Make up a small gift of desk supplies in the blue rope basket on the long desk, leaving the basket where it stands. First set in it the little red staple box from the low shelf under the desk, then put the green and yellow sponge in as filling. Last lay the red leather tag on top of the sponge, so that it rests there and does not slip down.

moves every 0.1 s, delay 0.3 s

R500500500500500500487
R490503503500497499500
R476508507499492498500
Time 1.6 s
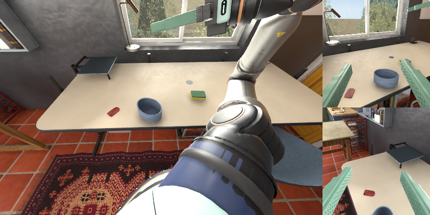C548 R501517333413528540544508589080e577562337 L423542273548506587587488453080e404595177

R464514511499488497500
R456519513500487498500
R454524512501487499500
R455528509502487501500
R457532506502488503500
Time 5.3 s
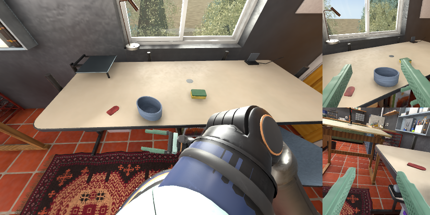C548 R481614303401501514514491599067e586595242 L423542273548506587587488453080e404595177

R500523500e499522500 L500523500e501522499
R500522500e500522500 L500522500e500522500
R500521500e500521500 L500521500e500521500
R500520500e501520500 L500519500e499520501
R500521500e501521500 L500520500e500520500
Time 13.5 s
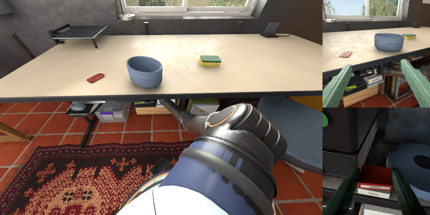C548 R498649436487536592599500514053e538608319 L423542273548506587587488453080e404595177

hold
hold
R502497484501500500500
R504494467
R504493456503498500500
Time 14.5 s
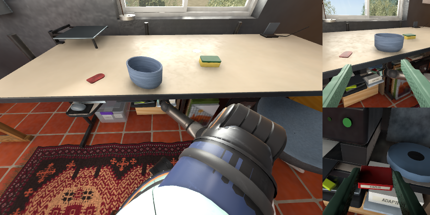C548 R499644414483532593598499519053e552615305 L423542273548506587587488453080e404595177

R494492445507483502500
R494491446506482501500
R494490445504481500500
R495489446504481500500
R494488448503481501500
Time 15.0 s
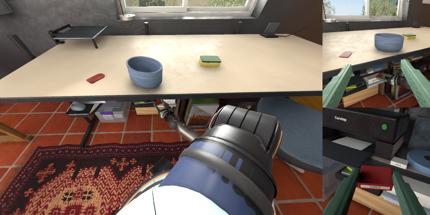C548 R496641385457519588590497544053e567616281 L423542273548506587587488453080e404595177

R494487449503482501500e511488464
R494485451503481500500e514486472
R494484452503481500500e514484477
R493485452502481501500e515483482
R493483453502481502500
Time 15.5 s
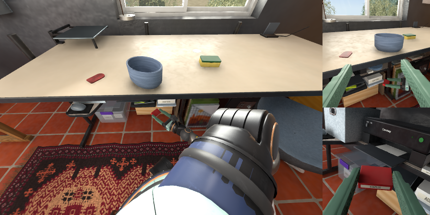C548 R493634356429514569569494572053e577610260 L423542273548506587587488453080e404595177

R493483453502481502500
R493483453502481501500
R492483453502481501500
R491484454502481501500
R492485454502482501500
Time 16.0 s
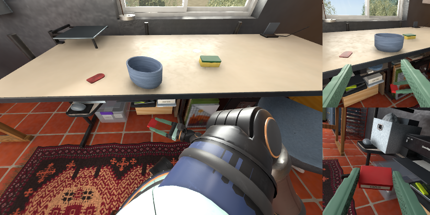C548 R489626330410510541540491591053e585601251 L423542273548506587587488453080e404595177

R493487457502483501500
R494490466502486501500
R496492476501490501500
R498496487501494500500
hold
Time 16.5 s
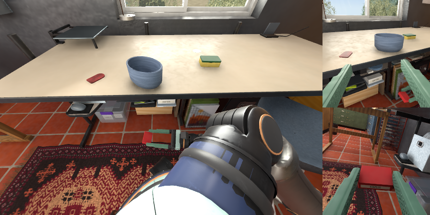C548 R485618306401508510509488599053e593593251 L423542273548506587587488453080e404595177

R500500500
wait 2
R500498501 L500498500
R500493500e501493501 L500493500e500493500
R500488500e500487500 L500488500e501488499
R500484500e499483499 L500484500e501483499
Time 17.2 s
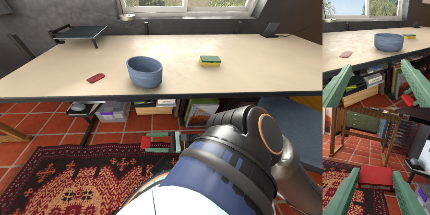C548 R484616301400508503502487599053e595591253 L423542273548506587587488453080e404595177

R500481500e500480500 L500481500e500480500
R500477500e501478501 L500476500e498477501
R500474500e502477501 L500474500e497476502
R500475500e501477500 L500475500e498477501
R500477500e501478500 L500477500e499478500
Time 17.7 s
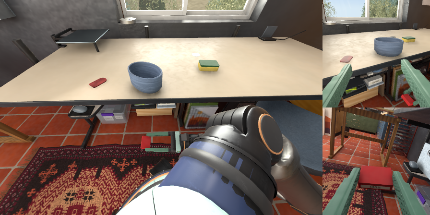C548 R484616301400508503502487599053e595591253 L423542273548506587587488453080e404595177

R500480500e500480499 L500480500e500480499
R500480500e500480500 L500481500e500481500
R500481500e500480500 L500481500e501481500
R500480500e500479500 L500479500e500480500
R500480500e499480499 L500480500e501480500
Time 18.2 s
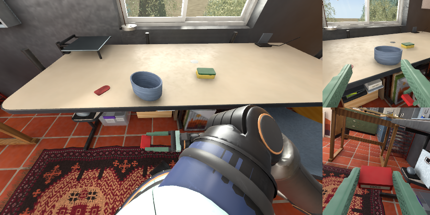C548 R484614301400508503502487599053e596590253 L423540273548506587587488453080e403594178

R500479500e500480499 L500480500e500480500
R500480500e500480500 L500480500e500480500
R500479500e500479500 L500479500e500479500
R500479500e500479500 L500479500e500479500
R500480500e500480500 L500480500e500480500
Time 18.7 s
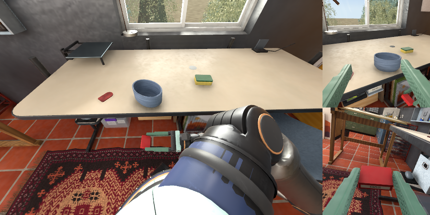C548 R484614301400508503502487599053e596590253 L423540273548506587587488453080e403594178

R500480500e500480500 L500480500e500480500
R500480500e500480500 L500480500e500480500
R500480500e500480500 L500480500e500480500
R500481500e500480500 L500481500e501480499
R500481500e499480500 L500481500e501480499
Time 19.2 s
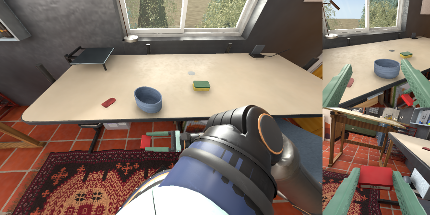C548 R484614301400508503502487599053e596590253 L423540273548506587587488453080e403594178

R500480500e499480499 L500480500e500480500
R500479500e500480500 L500479500e500479501
R500479500e500479500 L500479500e500480500
R500482500e499480500 L500482500e502481499
R500487500e497483499 L500486500e504484498
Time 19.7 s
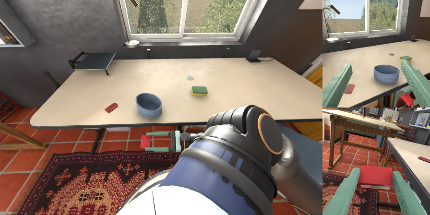C548 R484615301400508503502487599053e596591253 L423541273548506587587488453080e403594178

R500491500e498489499 L500492500e503490498
L500496500
hold
L500499500
hold
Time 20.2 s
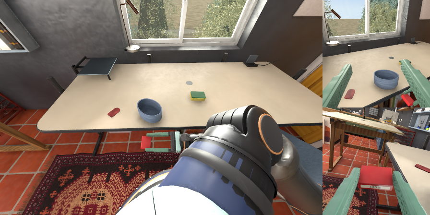C548 R484616301400508503502487599053e595591253 L423542273548506587587488453080e404595177

hold
R497493503500495499500
R493486506501489498500
R490481508502485496500
R489478508503483496500
R488479508504482495500
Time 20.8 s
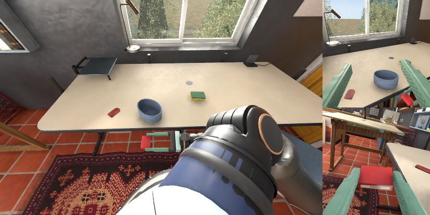C548 R484615302400509500499487599053e596591256 L423542273548506587587488453080e404595177

R488481508504483493500
R488483509504484491500
R489484510505485491500
R491487514506486490500
R494490519506487488500
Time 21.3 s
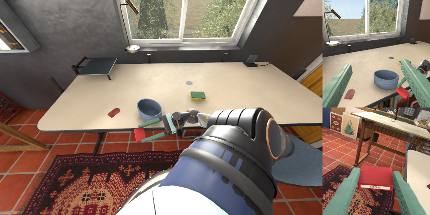C548 R478604306406519471468483593053e598590291 L423542273548506587587488453080e404595177

R498492525506489488500
R501494529506491488500
R504495532507493487500
R507496536507494486500e479489522
R509498537508494486500
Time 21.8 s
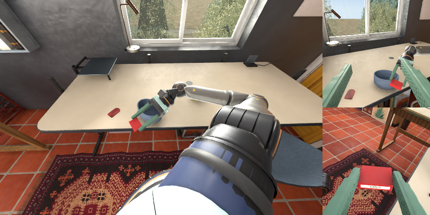C548 R474598315422541452442483580053e589576322 L423542273548506587587488453080e404595177

R510500538508495485500
R512502539509495484500
R513504536509495485500
R512505531507496486500
R509505523505496489500
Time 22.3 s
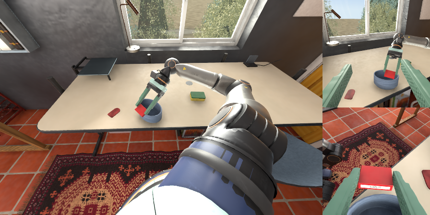C548 R478597334443565451429491570053e576571335 L423542273548506587587488453080e404595177

R506503514504497493500
R503501506
hold
hold
R496515498500501500500
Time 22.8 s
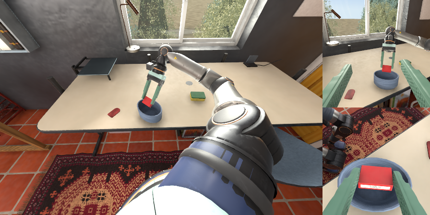C548 R484599349463581455423500564053e565572340 L423542273548506587587488453080e404595177

R494531496500502500500
R495541497
R498542499
R500536499
R500529500
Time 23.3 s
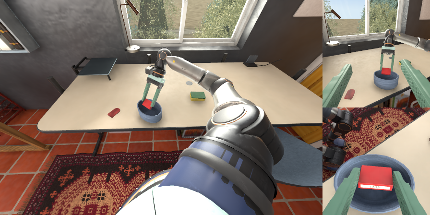C548 R483605348463582456424500565053e565574339 L423542273548506587587488453080e404595177

R500521500
R500516500500500500510
R500509500500500500507
hold
hold
